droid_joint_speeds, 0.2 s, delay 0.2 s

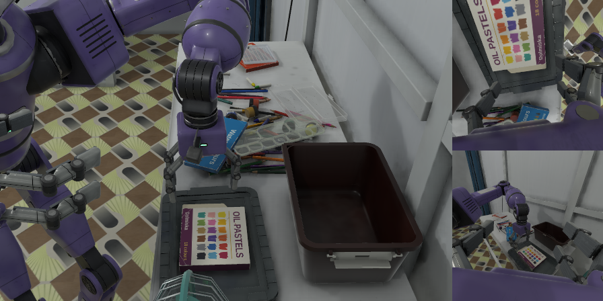R joints 66 48 13 114 -56 77 -19, 493 -69 364, -7 100 -7, 98 6 -17, 128. L joints -44 125 74 126 -80 73 20, 441 222 75, 0 0 -100, -66 -75 0, 114. Torso joints 368. Camera 960 -269 693, -55 59 -59, 73 68 0

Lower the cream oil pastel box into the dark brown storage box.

[0.00, 0.00, 0.00, 0.01, 0.00, 0.00, 0.01, 0.00, -0.09, 0.07, -0.13, 0.00, -0.15, -0.18, 0.06, 0.11, 0.000]
